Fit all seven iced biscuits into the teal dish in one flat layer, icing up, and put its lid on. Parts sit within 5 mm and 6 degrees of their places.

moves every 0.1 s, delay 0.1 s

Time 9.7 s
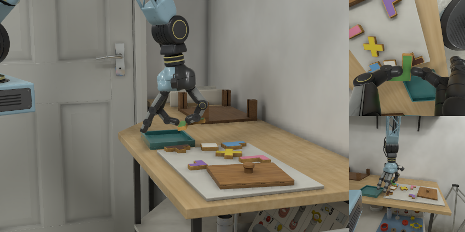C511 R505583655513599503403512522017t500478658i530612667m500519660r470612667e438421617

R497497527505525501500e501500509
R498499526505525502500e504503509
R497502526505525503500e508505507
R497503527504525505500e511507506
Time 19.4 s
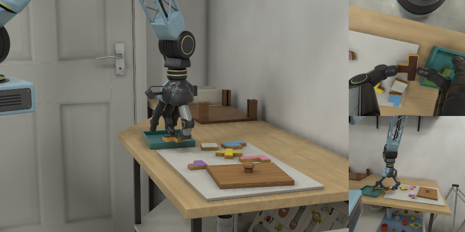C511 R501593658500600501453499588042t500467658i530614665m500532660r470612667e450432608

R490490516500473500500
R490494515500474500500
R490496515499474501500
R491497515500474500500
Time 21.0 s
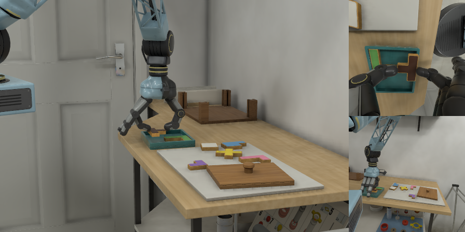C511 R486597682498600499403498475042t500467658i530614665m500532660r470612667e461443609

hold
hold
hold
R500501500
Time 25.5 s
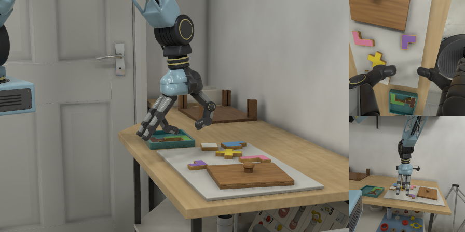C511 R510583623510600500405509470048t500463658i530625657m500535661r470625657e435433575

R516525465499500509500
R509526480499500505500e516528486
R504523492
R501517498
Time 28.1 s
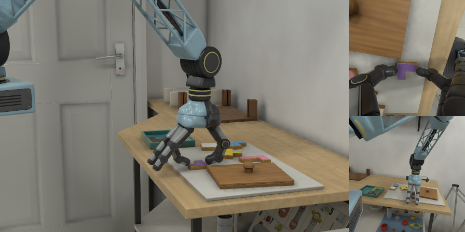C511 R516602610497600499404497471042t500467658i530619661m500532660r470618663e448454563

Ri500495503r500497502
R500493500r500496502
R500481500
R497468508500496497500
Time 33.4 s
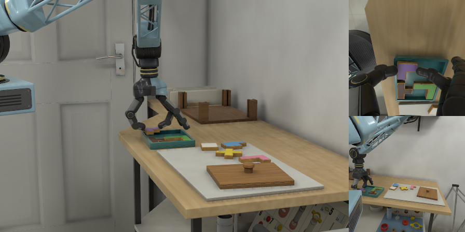C511 R480600707503600500597497525042t500467658i530613665m500532660r470613665e475464611

R499503500
R498502501
hold
hold
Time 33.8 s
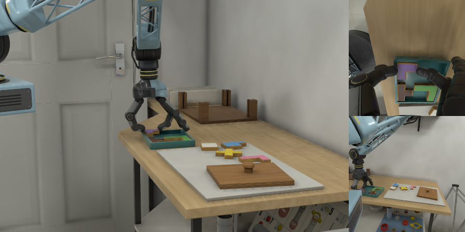C511 R480601707503600500597497524042t500467658i530613665m500532660r470613665e476465612

hold
Rt500501500m500499500
Rt500499500m500500501
Rm500501500
hold
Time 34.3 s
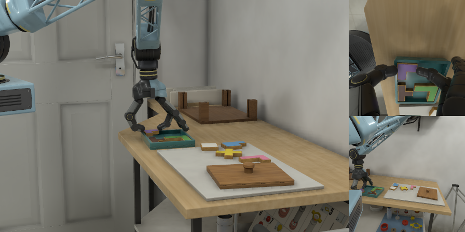C511 R480601707503600500597497525042t500466658i530613665m500532661r470613665e476465612

Rt500497500i500504497m500502500r500504497
Ri500507495m500502500r500507495
Ri500507495r500509494
Ri500506496r500507495
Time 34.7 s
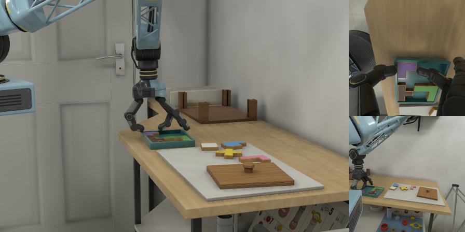C511 R480601707503600500597497525046t500464658i530619661m500534660r470620661e476465612

Ri500505496r500504497
Rr500502498
hold
Ri500501499
hold
R500493500
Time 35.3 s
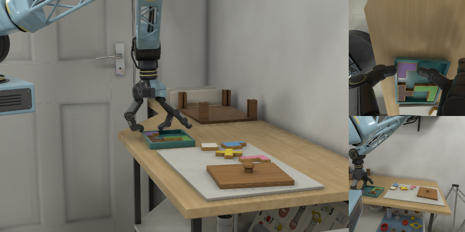C511 R480601707503600500597497524047t500464658i530624657m500534660r470624657e476465612

R500480500
R507469493501501498500
R519464481503502496500
R531468468505503493500
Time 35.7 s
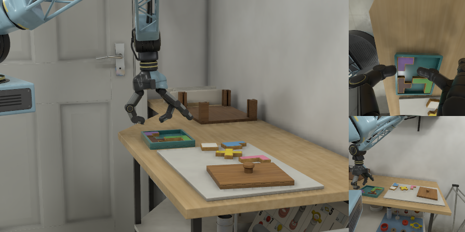C511 R482592705505600501597495524047t500464658i530624657m500534660r470624657e473460609

R538475461506504491500e474480454
R542483458505505492500
R545489457502506495500
R546497456500507499500
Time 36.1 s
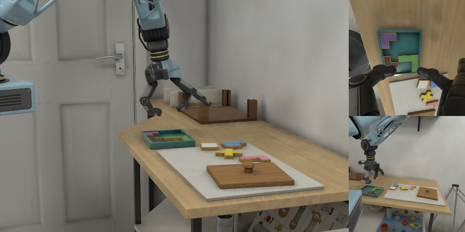C511 R501582687517598507597482516047t500464658i530624657m500534660r470624657e461451588

R546505457498507504500
R546511458496507507500
R544515461496505509500
R536519467497504508500
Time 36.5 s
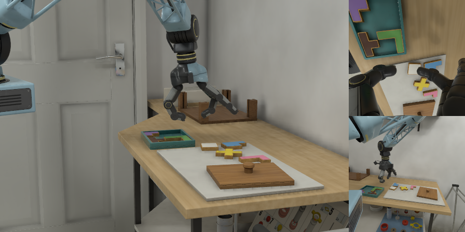C511 R519585669508600502599492507047t500464658i530624657m500534660r470624657e463460579

R526524475498503505500
R515525486498501502500
R506522495
R501514500
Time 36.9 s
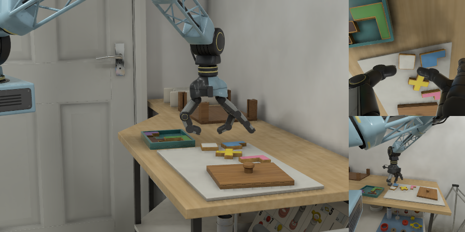C511 R527595662502600500600498505047t500464658i530624657m500534660r470624657e468470578

R499506501
R499501501500500500500
hold
hold
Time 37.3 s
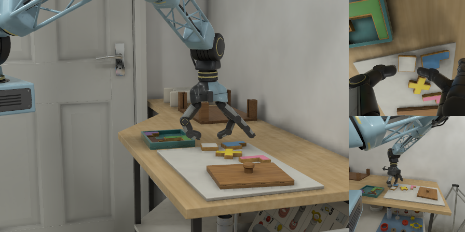C511 R526597662502600500600498505047t500464658i530624657m500534660r470624657e468471578

R500505501
R499511501
R500513500
R500510500
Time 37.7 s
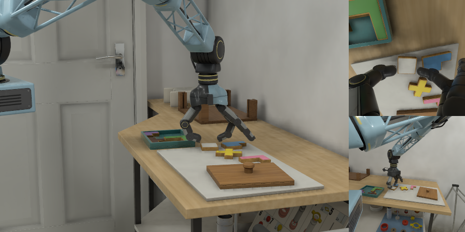C511 R526600662502600500600498505047t500464658i530624657m500534660r470624657e469472579

R500507500
R499505500
R500503500
R500501500
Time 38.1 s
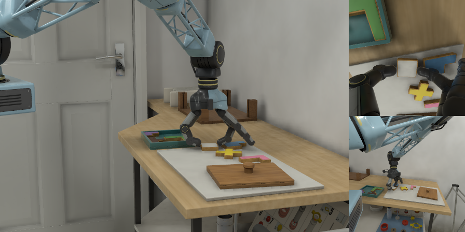C511 R526603662502600500600498505047t500464658i530624657m500534660r470624657e470474579

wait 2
Rt500501500m500499500
Rt500504500m500495500
hold
Rm500495500
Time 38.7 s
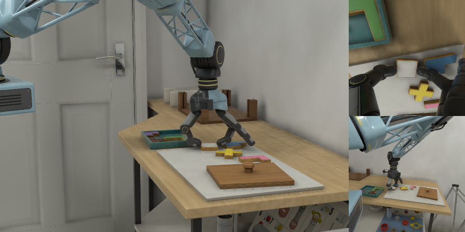C511 R526603662503600500600497505043t500465658i530624657m500532661r470624657e470474579

Rt500499500i500499501m500497499r500499501
Ri500495504r500495504
Ri500494505r500494505
Rt500502499i500494505m500496499r500493505
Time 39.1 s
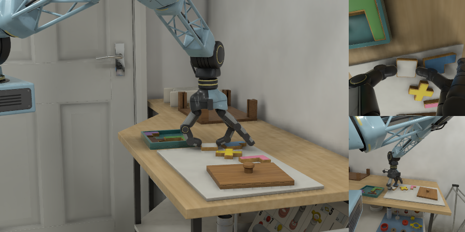C511 R526603662503600500600497505042t500465658i530621660m500531660r470621660e470474579

Ri500495504r500495504
Ri500495504r500495504
R499500500500501500500i500495504
hold
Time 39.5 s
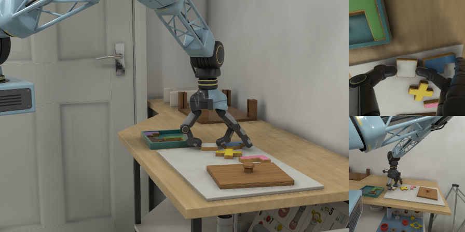C511 R526602662503600500600497505042t500465658i530618662m500530660r470615665e470473579

R500501500500500500500
R500499500i500496503
R500489500
R498477502
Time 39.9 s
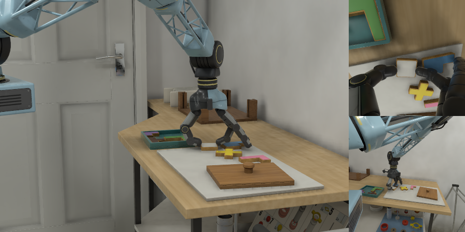C511 R526601662503600501600497505042t500465658i530615665m500530660r470614665e469472578

R491467511500499498500
R483464522501498496500
R475469534502496494500
R469477541502494494500
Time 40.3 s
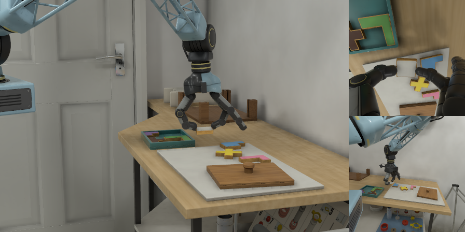C511 R520587671509600502599491507042t500465658i530614665m500530660r470614665e464461581

R466486545502493496500e499485520
R466492547501493499500
R467501546500493502500
R468507546499493505500
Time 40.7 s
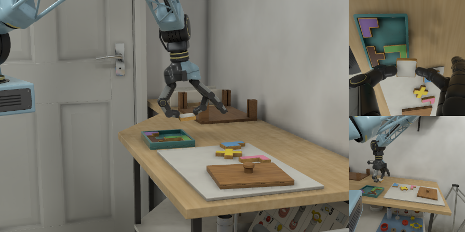C511 R506584690512599504598488517042t500465658i530614666m500530660r470614665e466457592

R470513544498494506500
R473516539497495506500
R480521529498497504500
R487524518499498503500
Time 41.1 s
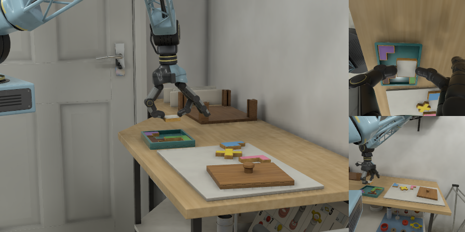C511 R495590706504600501597496524042t500465658i530614666m500530660r470614665e474463606

R495522507
R498517502
hold
R500502500
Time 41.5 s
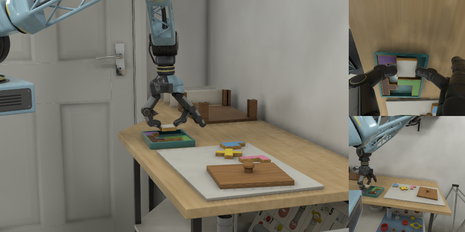C511 R493598708502600501597497525042t500465658i530614666m500530660r470614665e477468609

hold
R500500500
hold
R500501500
R500502500
R500503500
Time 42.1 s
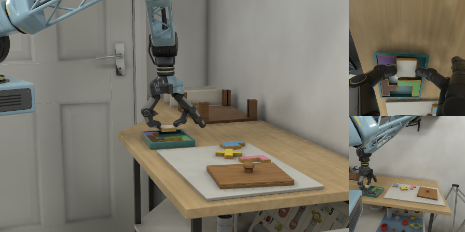C511 R494598708503600501597497525042t500465658i530614666m500530660r470614665e477468609

R500503500
R500504500
R500504500
R500504500
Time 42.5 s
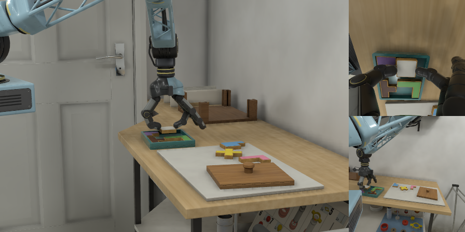C511 R494599708503600501597497525042t500465658i530614666m500530660r470614665e477469609

R500504500
R499504501
R499504501
R499503501
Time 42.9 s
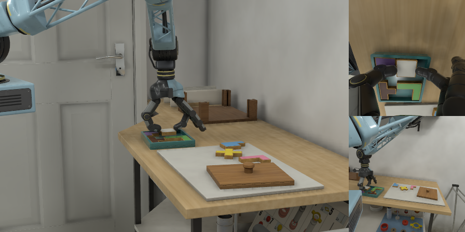C511 R494601708503600501597497525042t500465658i530614666m500530660r470614665e478470610

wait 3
Rt500501500m500498500
Rt500501500m500499500
Rt500499500m500501500
hold
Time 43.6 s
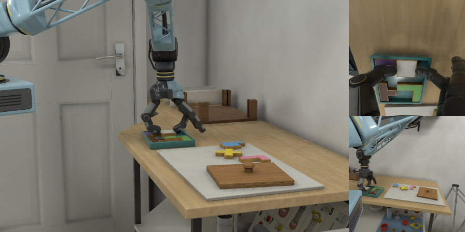C511 R493602708503600501597497525042t500465658i530614666m500530660r470614665e478470610

Rt500498500m500502500
Rt500498500i500504497m500503500r500504497
Ri500507494r500507495
Ri500508493r500508493
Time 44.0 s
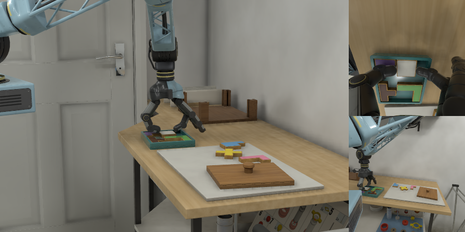C511 R493602708503600501597497525046t500464658i530616664m500533660r470616664e478470610

Rt500501500i500507495r500507495
Rt500501500i500505496
Rr500503498
R500493500
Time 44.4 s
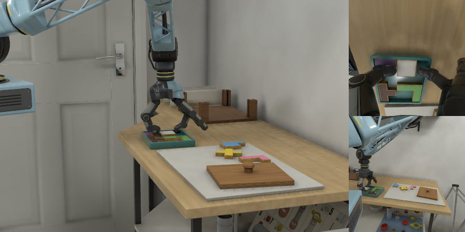C511 R493602708503600501597497525046t500464658i530624658m500534660r470624658e478470610

R500480500501501500500r500501499
R505468493502501498500
R514462480503502494500
R524465467505504491500r500502498
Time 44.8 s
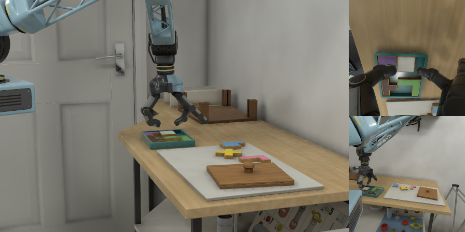C511 R494595707504600502597496524046t500464658i530624657m500534660r470623658e475465607

R531473458506506488500r500503497
R535481453505508489500e472478459
R536487451504509491500e476486463
R537492451502510494500e482494467
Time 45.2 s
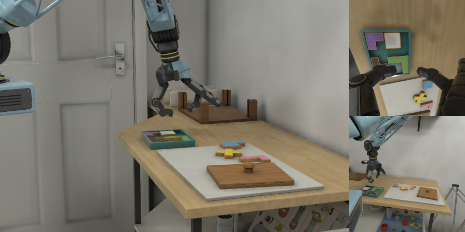C511 R508582689521597509597478514046t500464658i530624657m500534660r470622659e461452588

R539497450500510498500e488501473
R540503451499510503500e496511477
R541508451497510508500e504520480
R539511453496509510500e511527484
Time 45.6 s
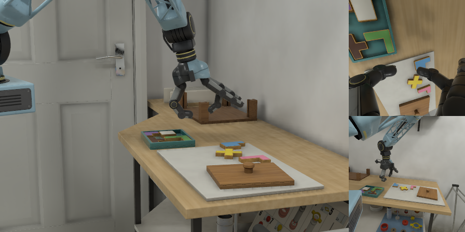C511 R525581668522597506598478500046t500464658i530624657m500534660r470622659e459456577

R537515456496508511500
R531520463497506509500
R522526474498504506500
R511526486499502503500
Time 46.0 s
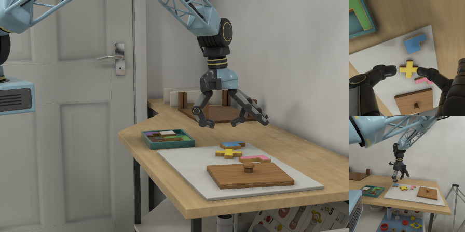C511 R539589650507600501599493490046t500464658i530624657m500534660r470622659e465469573

R504522495
R501514499
R499507501
hold
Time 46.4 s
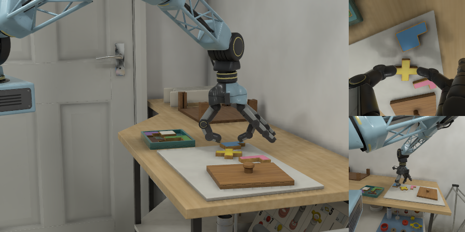C511 R541597648505600500599495489046t500464658i530624657m500534660r470622659e467473573

hold
hold
R500502500t500502500m500496500r500503498
R500505500t500506500m500493500
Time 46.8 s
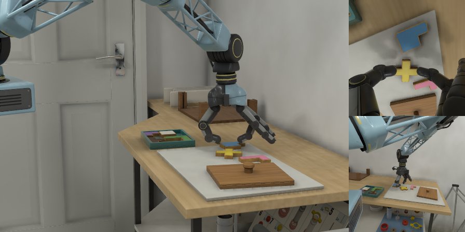C511 R540597648506600500599494489046t500464658i530624657m500534660r470622659e467473573

R500507500t500509500m500490500
R500507500t500506500m500495500
R500508500t500505500m500495500
R500509501
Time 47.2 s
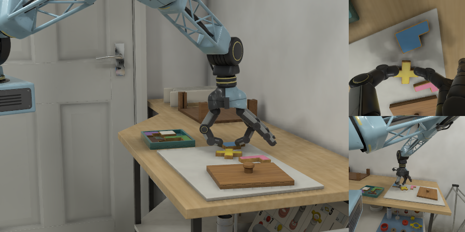C511 R540600648506600500599494489031t500471658i530624657m500525660r470624657e468475573

R499508501t500503500
R499505500t500503500
Rt500500499i500498502m500497499r500498502
R500501500i500501500m500500499r500501500
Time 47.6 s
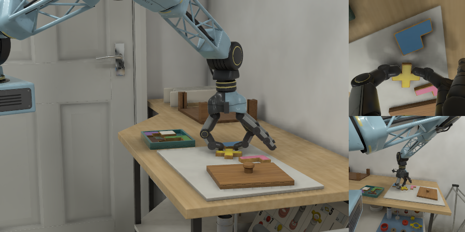C511 R540603648506600500599494489025t500474658i530624657m500523660r470624657e468476573

Rt500501500
Rm500501500
Rm500499500
Rt500504500m500496501
